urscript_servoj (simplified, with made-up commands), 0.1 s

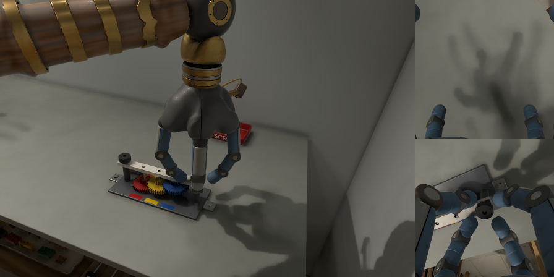R joints 58 19 -17 81 6 -99 117, 499 -666 74, 0 0 -100, -93 -38 0, 36, tips 0 -28 179, 29 0 179, 0 28 179, -28 0 179. L joints 79 12 -84 98 59 -98 30, 516 76 134, -13 -71 -69, -94 -12 31, 195, tips 0 110 179, 110 0 179, 0 -110 179, -110 0 179. Torso joints 525. Base. Camera 142 -796 374, 82 26 -50, 34 -94 6
right: servoj([1.0090, 0.3308, -0.2886, 1.4178, 0.0969, -1.7334, 2.0340])
right: rq_move(208)
right: set_thumb([0.000, -0.028, 0.179])
right: set_index([0.029, 0.000, 0.179])
right: set_middle([0.000, 0.028, 0.179])
right: set_ring([-0.028, 0.000, 0.179])
left: servoj([1.3711, 0.2018, -1.4735, 1.7135, 1.0264, -1.7161, 0.5168])
left: rq_move(0)
left: set_thumb([0.000, 0.110, 0.179])
left: set_index([0.110, 0.000, 0.179])
left: set_middle([0.000, -0.110, 0.179])
left: set_ring([-0.110, 0.000, 0.179])
set_torso([0.525])
set_base([0.000, 0.000, 0.0000])

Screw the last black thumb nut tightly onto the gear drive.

right: servoj([1.0066, 0.3335, -0.2837, 1.4544, 0.0967, -1.7719, 2.0344])
right: rq_move(193)
right: set_thumb([0.000, -0.036, 0.179])
right: set_index([0.037, 0.000, 0.179])
right: set_middle([0.000, 0.036, 0.179])
right: set_ring([-0.037, 0.000, 0.179])
left: servoj([1.3724, 0.2015, -1.4741, 1.7133, 1.0261, -1.7164, 0.5160])
set_base([0.000, 0.000, -0.0002])
